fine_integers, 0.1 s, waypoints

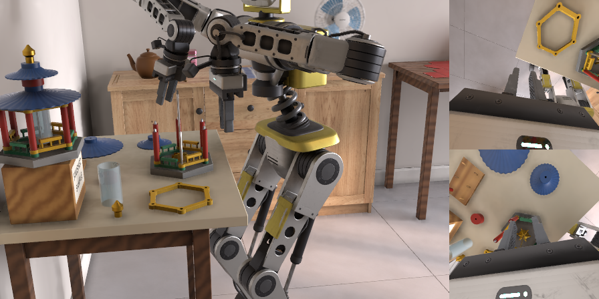R 321 -100 988, 18 -28 -94, -84 -54 0, 32. L 321 310 1014, 0 0 -100, -17 -98 0, 22. Base. Camera 825 1357 1358, -41 -85 -33, -90 44 -2
32051,-10042,98794,25856,-14100,4468,3250,32057,30967,101357,-31267,2754,3,2196,0,0,0

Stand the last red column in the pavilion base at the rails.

43056,-12789,99027,28179,-9916,5067,3250,32009,31036,101348,-31258,2694,51,2196,-3,5,0
